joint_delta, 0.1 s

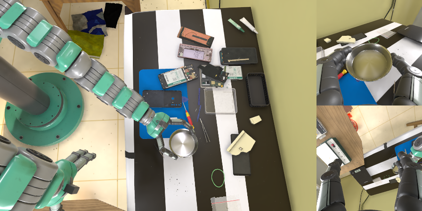R joints 21 14 -2 12 3 31 -96, 669 -410 1028, 0 0 -100, 21 98 0, 126, tips 0 -75 146, 12 74 147, -12 74 147. L joints -48 28 15 11 -15 -5 93, 937 -228 786, 85 -37 -37, -43 -90 -10, 91, tips 0 57 145, 12 -48 147, -12 -56 146. Camera 874 -383 1651, -5 31 -95, 99 16 0

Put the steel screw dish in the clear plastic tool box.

L507508511486504511514486t500498501i500499500m500507501
